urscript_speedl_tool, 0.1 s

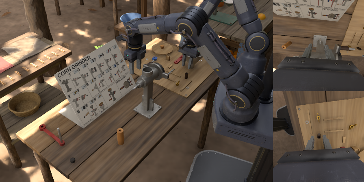R 280 944 1362, -8 99 -11, -77 0 63, 29. L -12 814 1143, 0 100 0, 62 0 79, 43. Base. Camera 1856, 0 64 77, 100 1 0

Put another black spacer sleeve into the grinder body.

speedl(in_tool([-0.030, 0.002, 0.083, -0.04, -0.34, 0.02]), a=5) # right
rq_move(188) # right
speedl(in_tool([0.000, 0.000, 0.000, 0.00, 0.00, 0.00]), a=5) # left
rq_move(154) # left
set_base([0.000, 0.000, 0.00])
